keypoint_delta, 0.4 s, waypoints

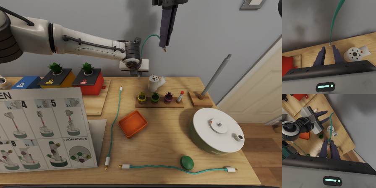R 93 172 423, 0 100 0, 71 0 71, 12. L -23 374 494, 4 78 62, 100 1 -8, 31. Base. Head 0 49. Camera 461, 0 75 66, 100 0 0

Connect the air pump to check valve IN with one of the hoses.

R500500500509500509491500491 L496561535522490500525486519 B500500500
